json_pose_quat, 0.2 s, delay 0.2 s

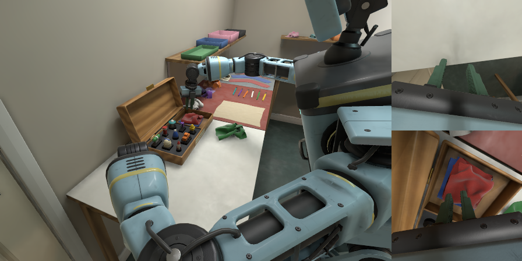R 650 -343 881, 8 -1 -100, -78 -62 -6, 16. L 514 296 847, 0 1 -100, -93 36 0, 40. Base. Camera 245 573 1374, 31 -78 -55, -92 -38 3
{"right": {"position": [0.650, -0.343, 0.881], "rotation": [0.016, -0.900, 0.434, -0.039], "gripper": 0.016}, "left": {"position": [0.514, 0.296, 0.847], "rotation": [0.001, -0.566, 0.824, 0.003], "gripper": 0.040}, "base": [0.000, 0.000, 0.000]}

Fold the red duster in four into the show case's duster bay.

{"right": {"position": [0.650, -0.339, 0.874], "rotation": [0.019, -0.832, 0.554, -0.023], "gripper": 0.011}}
